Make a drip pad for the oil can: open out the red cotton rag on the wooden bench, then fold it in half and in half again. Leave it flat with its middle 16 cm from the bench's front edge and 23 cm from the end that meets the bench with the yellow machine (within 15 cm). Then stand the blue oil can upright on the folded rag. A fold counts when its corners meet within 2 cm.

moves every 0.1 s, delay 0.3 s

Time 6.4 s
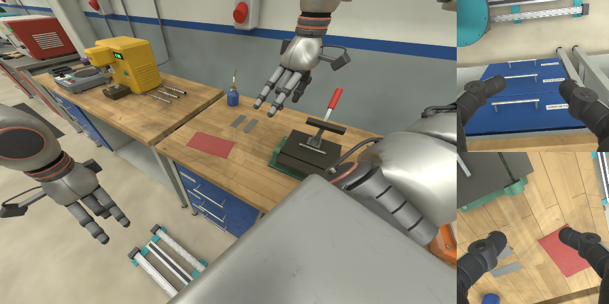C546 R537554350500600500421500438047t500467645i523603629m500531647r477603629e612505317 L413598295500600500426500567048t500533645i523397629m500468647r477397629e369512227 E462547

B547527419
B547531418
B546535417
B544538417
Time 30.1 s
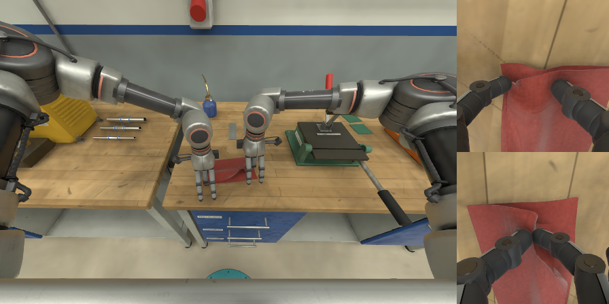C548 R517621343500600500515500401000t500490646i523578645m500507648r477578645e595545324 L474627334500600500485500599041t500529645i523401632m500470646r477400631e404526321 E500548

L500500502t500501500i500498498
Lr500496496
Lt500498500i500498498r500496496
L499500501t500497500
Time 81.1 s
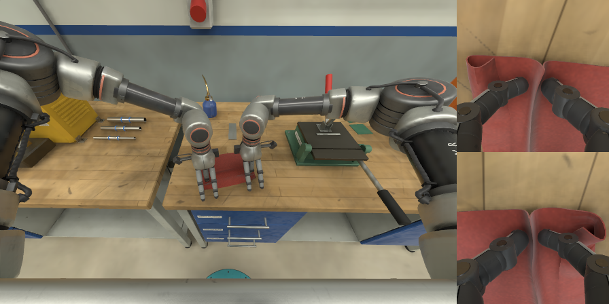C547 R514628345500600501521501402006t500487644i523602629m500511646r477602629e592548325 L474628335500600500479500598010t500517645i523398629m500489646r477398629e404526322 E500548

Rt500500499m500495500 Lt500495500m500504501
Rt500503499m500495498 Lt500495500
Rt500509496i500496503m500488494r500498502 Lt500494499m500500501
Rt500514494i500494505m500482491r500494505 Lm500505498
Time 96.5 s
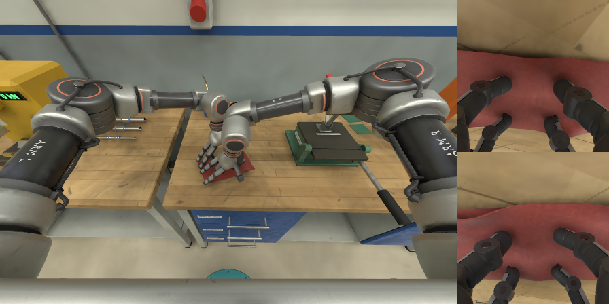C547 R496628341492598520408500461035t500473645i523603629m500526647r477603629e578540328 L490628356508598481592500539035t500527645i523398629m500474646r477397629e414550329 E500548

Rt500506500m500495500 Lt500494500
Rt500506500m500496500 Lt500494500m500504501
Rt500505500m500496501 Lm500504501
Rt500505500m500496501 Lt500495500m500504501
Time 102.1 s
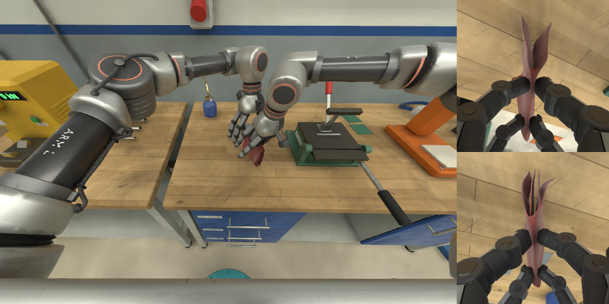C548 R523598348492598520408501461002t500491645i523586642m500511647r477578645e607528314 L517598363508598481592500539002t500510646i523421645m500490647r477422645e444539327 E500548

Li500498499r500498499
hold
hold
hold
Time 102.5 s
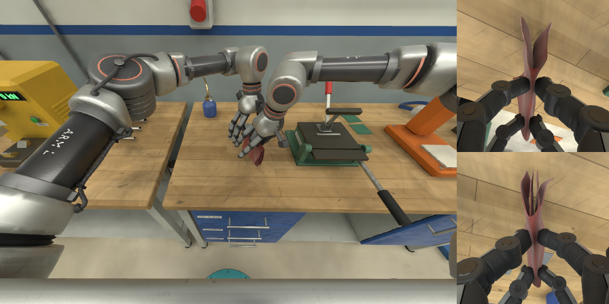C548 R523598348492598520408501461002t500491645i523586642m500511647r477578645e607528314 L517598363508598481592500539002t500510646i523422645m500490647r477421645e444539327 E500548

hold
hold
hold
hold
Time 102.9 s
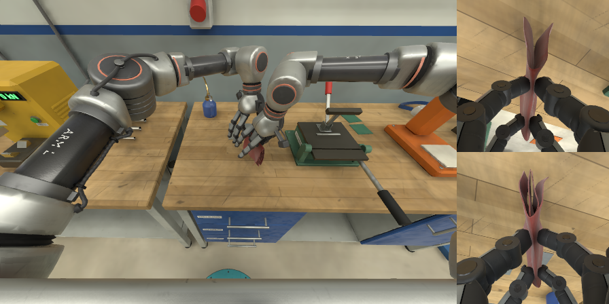C548 R523598348492598520408501461002t500491645i523586642m500511647r477578645e607528314 L517598363508598481592500539002t500510646i523420644m500490647r477420644e444539327 E500548

hold
hold
hold
hold
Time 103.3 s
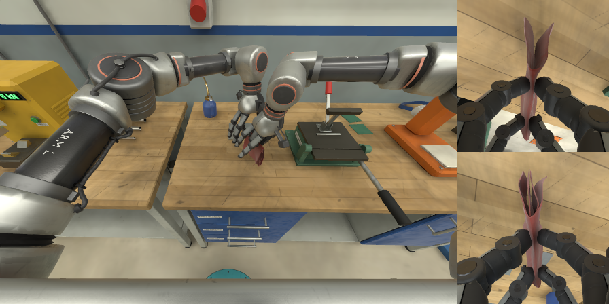C548 R523598348492598520408501461002t500491645i523586642m500511647r477578645e607528314 L517598363508598481592500539002t500510646i523420644m500490647r477420644e444538327 E500548

hold
hold
R495510498e495500503 L494511498
R488521495 L487522495
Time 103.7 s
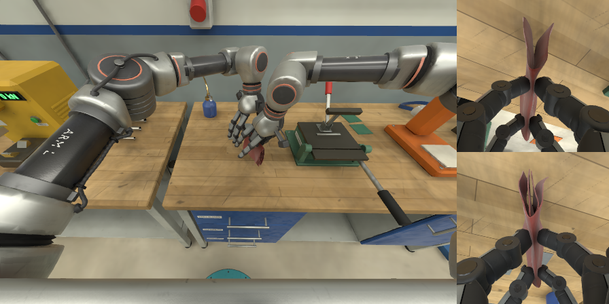C548 R523598348492598520408501461002t500491645i523587642m500511647r477578645e607528314 L517598363508598481592500539002t500510646i523420644m500490647r477420644e444538327 E500548

R477524491 L477524492
R469522487 L469521489t500490496i500501500m500513495
R464518485 L464518486t500489495i500502501m500515493r500501500
R463517483500500499500 L462516484500500499500t500487494m500517492r500501501
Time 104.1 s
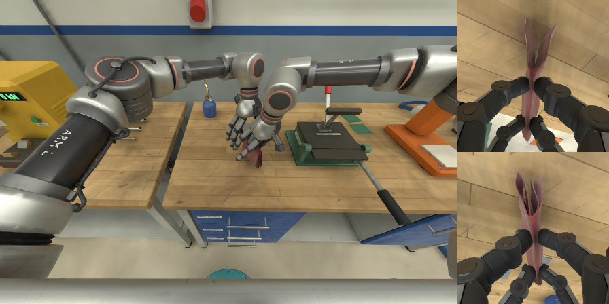C548 R521602347492598520408501461002t500491645i523587642m500511647r477578645e604529316 L514602362508598481592500539002t500510646i523420644m500491647r477420644e440540328 E500548

R464520484501500498500 L464519485501500498500t500486493m500519491e456501496
R466523486501500497500i500502499 L466524487501500497500t500485493m500521490r500501501
R468524486501500497500e455506511 L468525488501500496500
R471524487502500496500 L470524488501500496500i500501500
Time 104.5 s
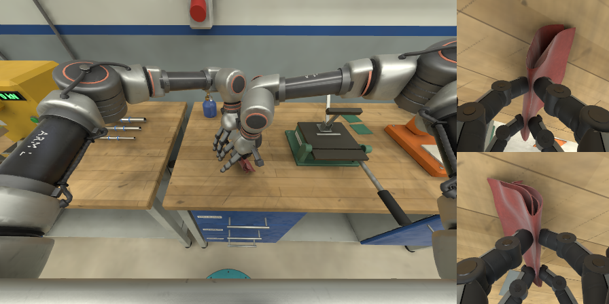C548 R506611341493598520408501461002t500491645i523587642m500511647r477578645e590531323 L500611356509598482592499539002t500510646i523421644m500491647r477421644e422542329 E500548

R476520489502500496500 L475519490501500496500r500501500
R482514492501500497500 L481514493501500496500
R491507496501500498500 L490507497501500498500
hold
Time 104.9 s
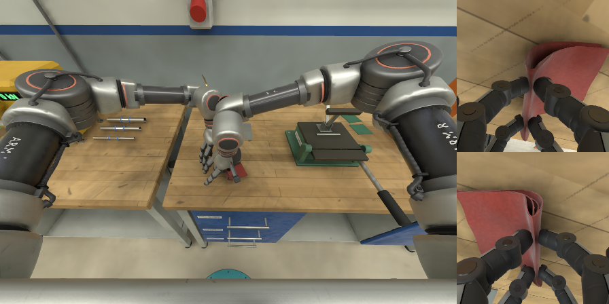C548 R492621335498598522408507461002t500491645i523588641m500511647r477578645e570534328 L486622350514598484592493539001t500510646i523422645m500491647r477422645e405545325 E500548

R501500499 L501500501
L501500501
hold
R500500500
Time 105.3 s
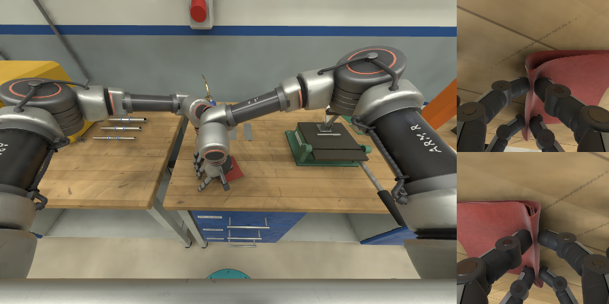C548 R487625333502597524408511461002t500491645i523588640m500511647r477578645e562536329 L481625348518597485592489538001t500510646i523423645m500491647r477423645e398548323 E500548

hold
Rt500513494
Rt500505496i500504497m500488494r500506497 Lt500493496i500493497m500512494r500493497
Rt500491499i500509493m500504499r500517491 Lt500508498i500486493m500495498r500484491
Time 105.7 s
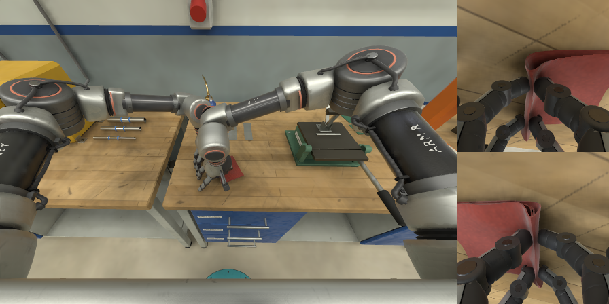C548 R487625333502597524408511461002t500491645i523588640m500511647r477578645e562536329 L481626348518597485592489538001t500510646i523423645m500491647r477422645e398548324 E500548

Rt500481500m500516500r500518489 Lt500518499i500481489m500483500
Rt500480500i500508493m500519501r500516489 Lt500520499i500487491m500480500r500484490
Ri500508493r500507494 Li500487490r500488491
Rt500492500i500506495m500507500r500506495 Lt500508500m500493500r500490492
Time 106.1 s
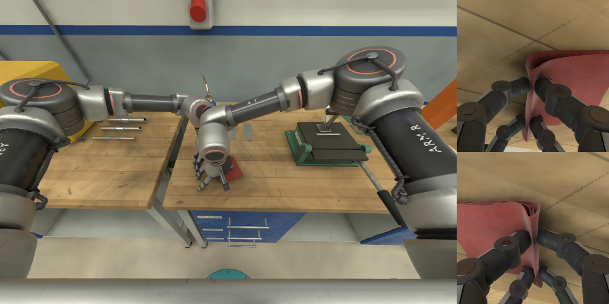C548 R487626333502597524408511461003t500489645i523591638m500510646r477584642e562536329 L481626348517597485592489538003t500511646i523417642m500491646r477417643e398548324 E500548

Rt500497500m500502500 Li500494496
Rr500505496 Li500497498
Lr500499499
Rr500504496 L499500500
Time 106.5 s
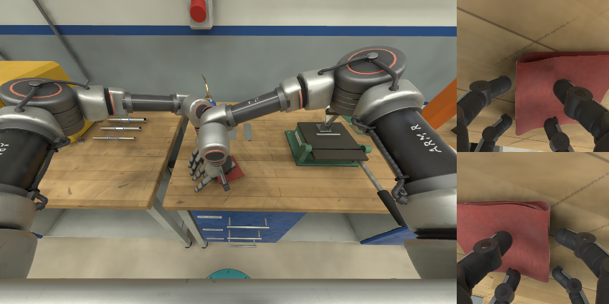C548 R487625333502597524409511461039t500471645i523601630m500528647r477595636e562536329 L481625349517597485592489538039t500529645i523400631m500472646r477400631e398548324 E500548

R497500499499500501500r500504496 L497500499500500501500
R494501498499500502500 L495501498499500502500
R493501497499500503500 L494501497499500503500
R493501497499500503500 L494501497499500503500
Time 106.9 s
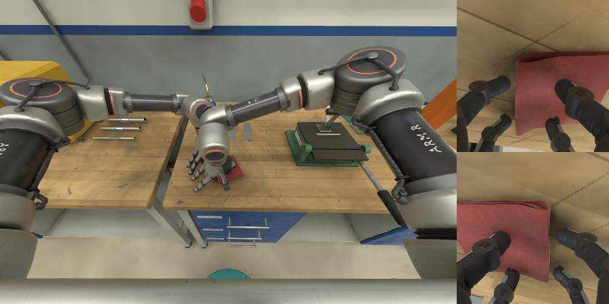C548 R487625333502597524409511461040t500470645i523603629m500528647r477599632e562536329 L481625349517597485592489538040t500529645i523397629m500472646r477397629e398548324 E500548

R493501497499500503500 L494501498499500502500
R493501497499500503500 L494501498499500502500
R493501497499500502500 L494501497499500503500
R493501497499500502500 L494501497499500503500
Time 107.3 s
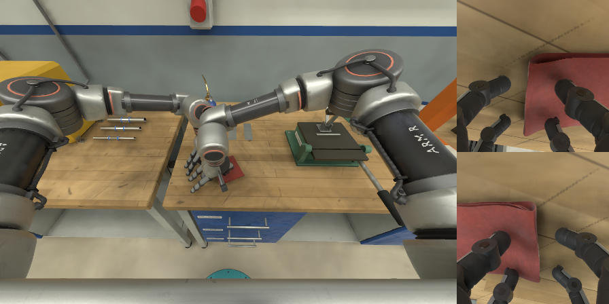C548 R485626332498598522408507461040t500470645i523603629m500528647r477598633e562537329 L478626347514598484592493539040t500529645i523397629m500472646r477397629e397547323 E500548

R493501497499500503500 L494501498499500502500
R494499497499500503500 L494499498499500502500
R498492498 L496492500499500502500
R503485499 L499484502
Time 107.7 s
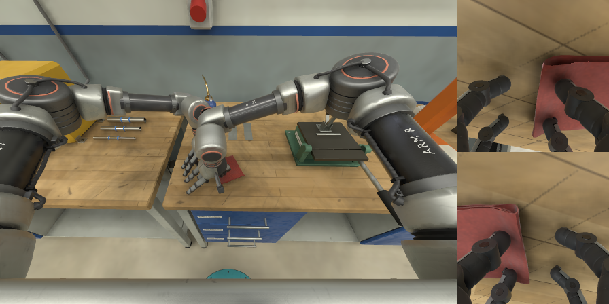C548 R481626330495598520408503461040t500470645i523603629m500528647r477598633e561539329 L476626346510598483592497539040t500529645i523397629m500472646r477397629e397547323 E500548

R511479500 L505479506
R519476501 L511477511
R526480505e528485494 L521481514
R529487507 L527486515
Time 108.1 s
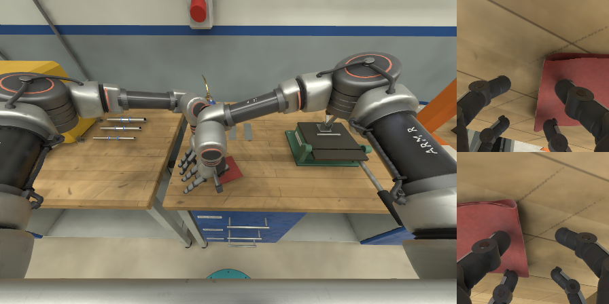C548 R480623329492598520408500461040t500470645i523603629m500528647r477598633e563538329 L474623346508598481592500539040t500529645i523397629m500472646r477397629e397545323 E500548

R519494505 L519493510
R506498502 L506498504
hold
hold
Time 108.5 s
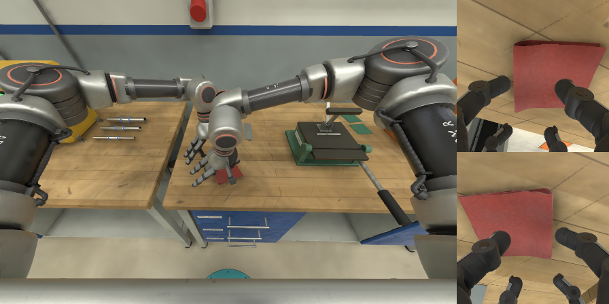C548 R491614331492598520408500461040t500470645i523603629m500528647r477598633e574532327 L482614352508598481592500539040t500529645i523397629m500472646r477397629e405541325 E500548

R500500500
hold
R502500501 L502500500
L501501500
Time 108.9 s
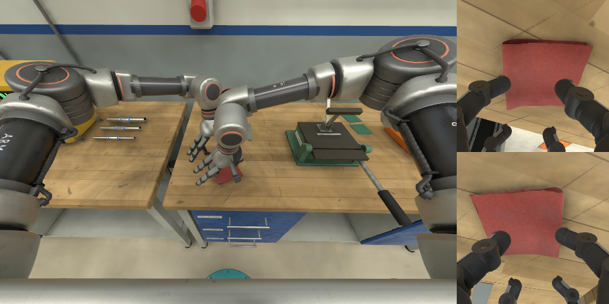C548 R492614332492598520408500461040t500470645i523603629m500528647r477598633e576531326 L484613353508598481592500539040t500529645i523397629m500472646r477397629e407541326 E500548

R500500500
hold
hold
R513492497499494499500 L497493511507502501500t500503500m500497500e500487498
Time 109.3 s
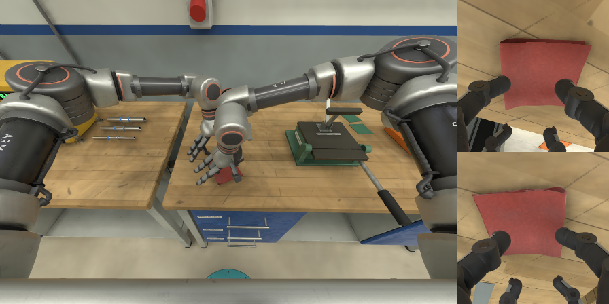C548 R492613332492598520408500461040t500470645i523603629m500528647r477598633e576531326 L484614353508598481592500539040t500529645i523397629m500472646r477397629e407541326 E500548

R526483495498489498500 L494487522514505502500t500509500m500491500
R530480494497488498500 L494485524517506502500t500514500m500486500
R529482495497488497500 L494487524517505502500t500518500m500483500
R526483496498488497500 L493489526517505502500t500520500m500481500
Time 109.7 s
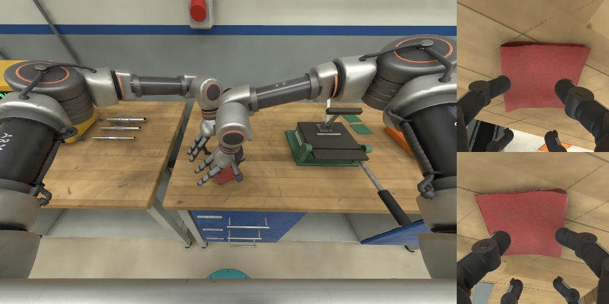C548 R495612331492598519409501458040t500470645i523603629m500528647r477598633e579531325 L483613355507599485593499538040t500530645i523397629m500472646r477397629e407539325 E500548

R524484496497488497500 L492491526517505502500t500520500m500481500
R524486496497488497500 L493492525517505502500t500519500m500481500
R524487496498488497500 L493494524517505502500t500518500m500481500
R522488496497488497500 L493496524517505502500t500518500m500483500
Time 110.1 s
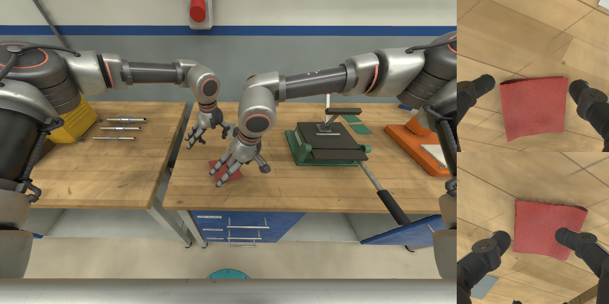C548 R507604329492599514419502441040t500470645i523603629m500528647r477598633e593528321 L480607367504599510596493529073t500546645i523397629m500455647r477397629e405532324 E500548

R519489496497488497500 L493498525517505502500
R517491498498490498500 L493500526517505502500
R517492497498493498500 L492501525517505502500t500504499
R517492497499494498500 L493502525517505502500e499495498
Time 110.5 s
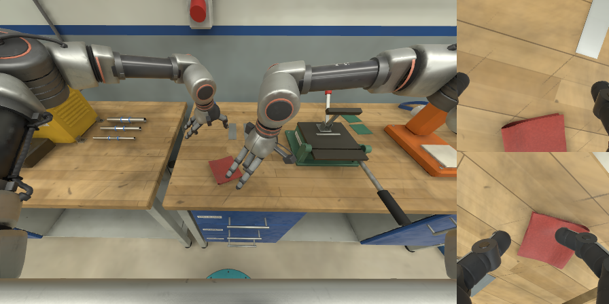C548 R518598327494599508432502427040t500470645i523603629m500528647r477598633e603528316 L477605378503594535598490519119t500567646i523397629m500431647r477397629e403528322 E500548

R517492497499493498500 L493503525517505502500
R516493497498493498500e511497491 L493504525517505502500
R515494498498494498500 L492506525517505502500
R513494498499494499500 L492507525517506502500
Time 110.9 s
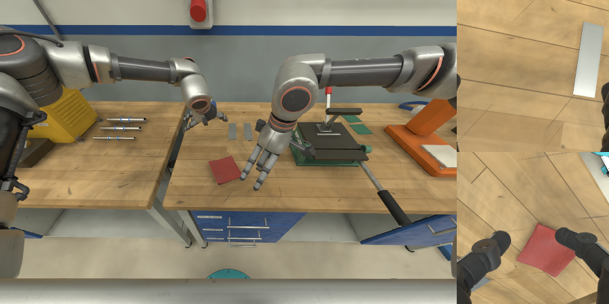C548 R526594326496600506442502419040t500470645i523603629m500528647r477598633e610527312 L473605390504582557599490508126t500575645i523397629m500426647r477397629e403527321 E500548

R513494498499493499500 L493508525517505502500
R513495498498493498500 L493509525517505502500
R511496498498494498500 L493510525517505502500
R509498498499494498500 L492512526517505502500
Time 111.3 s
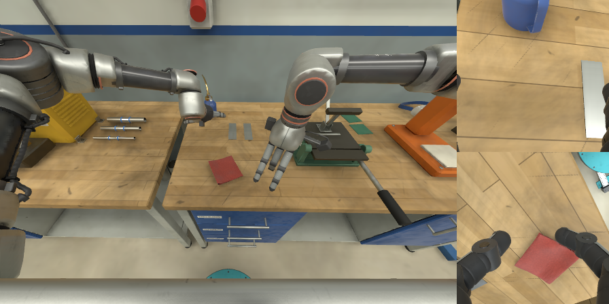C548 R532591324497600503451501413040t500470645i523603629m500528647r477598633e615527308 L470606402507565576600492497126t500575645i523397629m500426647r477397629e402529321 E500548

R508499498499494499500 L492513524516504502500e498527504
R505499499499496499500 L495508515511502501500e501517503
Le499509501
hold
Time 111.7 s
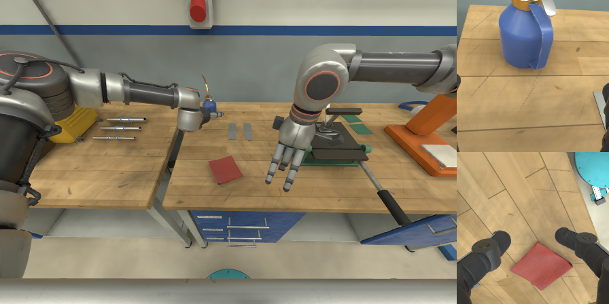C548 R537589323500600501460501408040t500470645i523603629m500528647r477598633e619527306 L467610413512545589599498487126t500575645i523397629m500426647r477397629e401538323 E500548

hold
L499501500
hold
R499500500 L499501500
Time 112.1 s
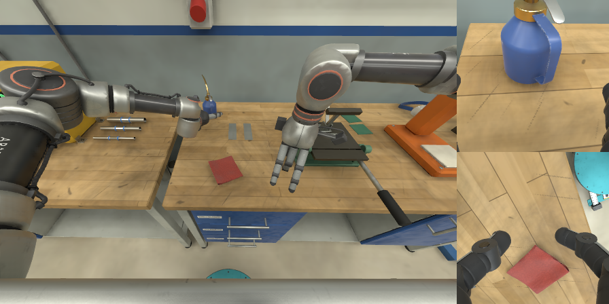C548 R539589323500600500463500407040t500470645i523603629m500528647r477598633e619528305 L466612417514536592599500485126t500575645i523397629m500426647r477397629e401543324 E500548

R498500500 L498501500
hold
hold
hold
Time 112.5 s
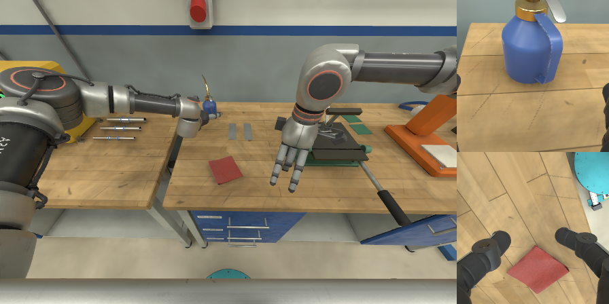C548 R538589323500600500463500407040t500470645i523603629m500528647r477598633e619528305 L466612417514536592599500485126t500575645i523397629m500426647r477397629e401543324 E500548

hold
Li500503503r500503503
Li500511508r500512509
Li500522515r500522515
Li500521513r500522514
Li500519510r500519510
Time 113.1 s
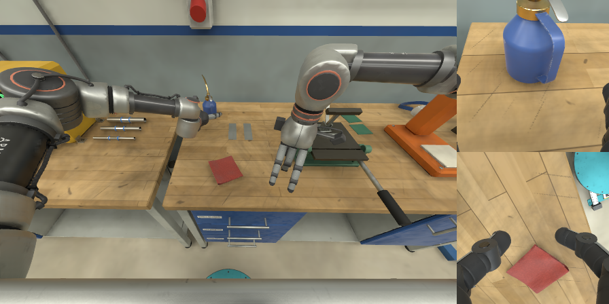C548 R538589323500600500463500407040t500470645i523603629m500528647r477598633e619528305 L465612417514536592599500485126t500575645i523398629m500426647r477398629e400544324 E500548

hold
hold
hold
L499502517496500501500t500498500i500503500m500502500r500503500
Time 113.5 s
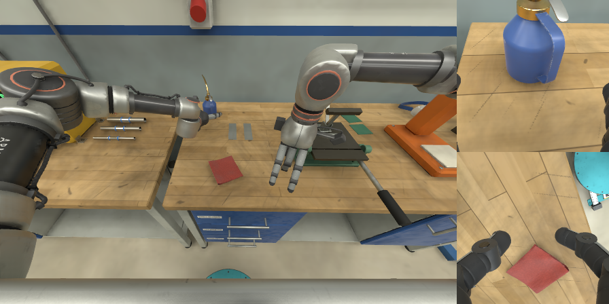C548 R538589323500600500463500407040t500470645i523603629m500528647r477598633e619528305 L465612417514536592599500485126t500575645i523420644m500426647r477420644e400544324 E500548

L498505534493500501500t500495500i500506500m500505500r500505500e523495506
L501507539495500500500t500495500r500505500e529501508
L503510537t500495500i500505500m500504500r500504500
L504514534t500496500i500505500m500504500r500504500
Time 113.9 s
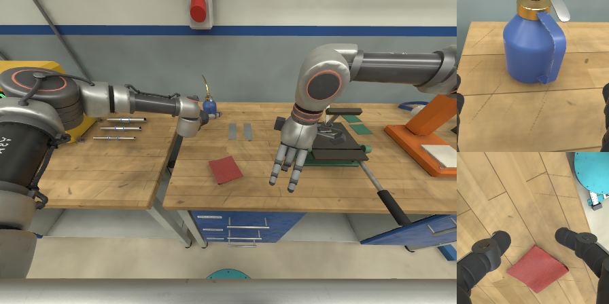C548 R538589323500600500463500407040t500470645i523603629m500528647r477598633e619528306 L465613420513538591599500486126t500575645i523426647m500426647r477427647e402543325 E500548

L504516530m500504500r500504500
L505514524t500497500
L505512517t500499500m500499500r500501500
L503507509t500496501i500503500m500501500r500502500
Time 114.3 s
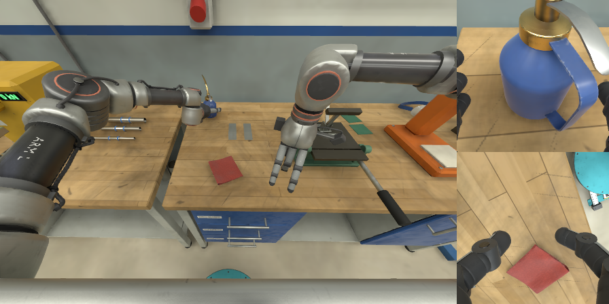C548 R538589323500600500463500407040t500470645i523603629m500528647r477598633e619528305 L466618436513542590599500485119t500569645i523433647m500433647r477433647e415548328 E500548

hold
Lt500495501m500503500r500502500
Lt500496500i500502500m500503500r500502500
Lt500502499i500498500m500500499r500499500
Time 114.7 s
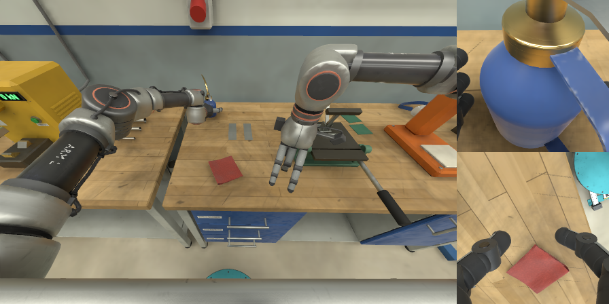C548 R538589323500600500463500407040t500470645i523603629m500528647r477598633e619528305 L467622444513542590599500486115t500567645i523436647m500434647r477436647e424555330 E500548

Li500497500
L501500500
L501500499m500499500
hold
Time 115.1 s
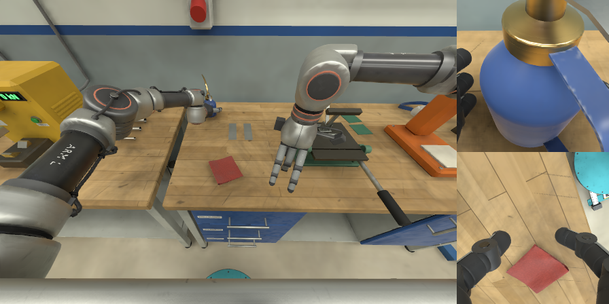C548 R538589323500600500463500407040t500470645i523603629m500528647r477598633e619528305 L468622444513542590599500486107t500563646i523439647m500438647r477438647e425555330 E500548

hold
hold
Lt500494500i500505500m500505500r500504500
L500499500
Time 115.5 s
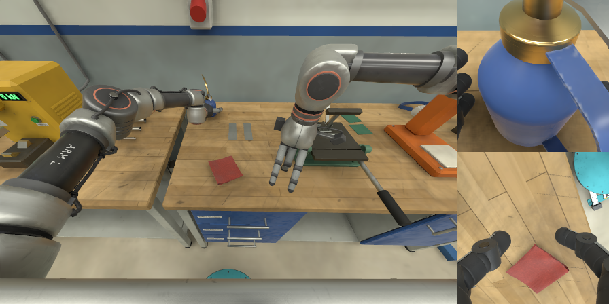C548 R538589323500600500463500407040t500470645i523603629m500528647r477598633e619528305 L468622444513542590599500486112t500566645i523436647m500436647r477436647e424555330 E500548

Lm500505500
Li500505500m500505500r500504500
Li500505500m500505500r500504500
Lt500499500i500505500m500505500r500504500
Lt500498500i500505500m500505500r500504500
Lt500497500i500505500m500505500r500504500
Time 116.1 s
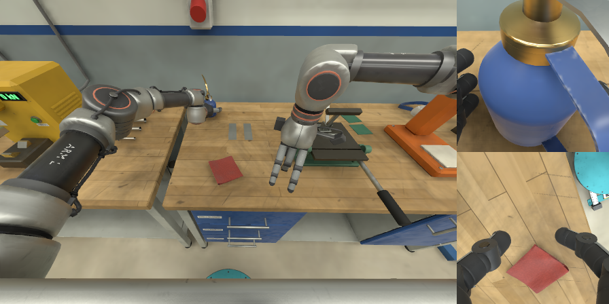C548 R538589323500600500463500407040t500470645i523603629m500528647r477598633e619528305 L468622444513542590599500486100t500560645i523442647m500442646r477441647e424555330 E500548

Lt500496500i500505500m500505500r500504500
Lt500496500i500505500m500506500r500504500
Lt500496500i500505500m500506500r500504500
Lt500496500i500505500m500505500r500504500
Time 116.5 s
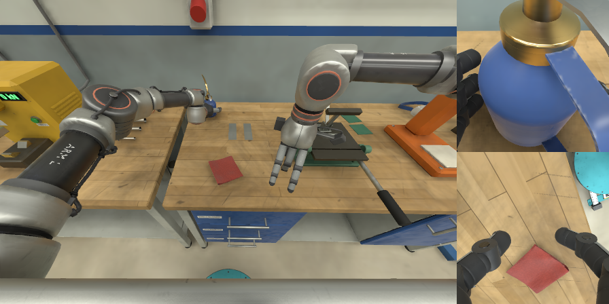C548 R538589323500600500463500407040t500470645i523603629m500528647r477598633e619528305 L468622444513542590599500486093t500558645i523448647m500448646r477446647e424555330 E500548

Lt500496500i500505500m500505500r500504500
Lt500495500i500505500m500501500r500505500
Lt500495500i500505500r500505500
L501500500t500495500i500505500r500505500
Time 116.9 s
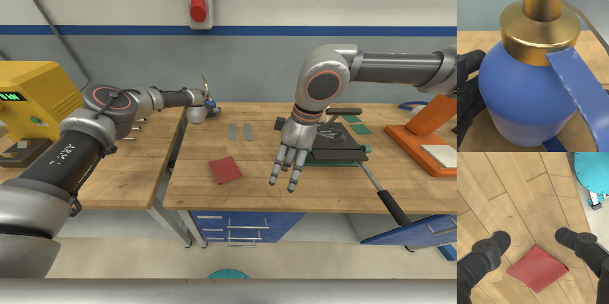C548 R538589323500600500463500407040t500470645i523603629m500528647r477598633e619528305 L468622444513542590599500486083t500554645i523453647m500453646r477450647e424555330 E500548

Lt500495500i500505500r500505500
Lt500496500i500505500r500499500
Lt500496500i500501500r500499500
Lt500492500i500504500m500505500r500505500
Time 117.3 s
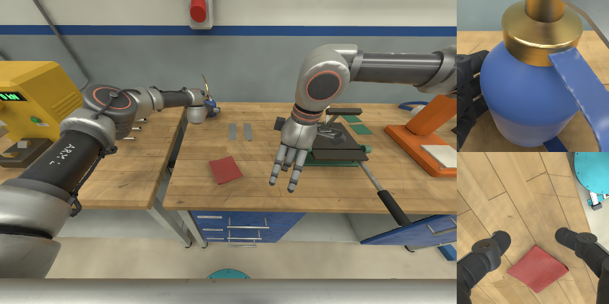C548 R538589323500600500463500407040t500470645i523603629m500528647r477598633e619528305 L468622444513542590599500486078t500550645i523458647m500454646r477454647e424555330 E500548

Lt500482498i500510499m500511500r500511499
Lt500474496i500515498m500515499r500516499
Li500515498m500513499r500514499
Lt500472495i500517497m500515498r500517498
hold
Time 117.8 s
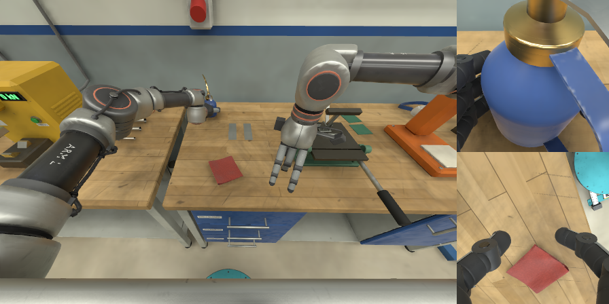C548 R538589323500600500463500407040t500470645i523603629m500528647r477598633e619528305 L468622444513542590599500486072t500546645i523460647m500456646r477456647e425555330 E500548

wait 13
L500496499
L500488497
L500480496
L499477495
L499482495
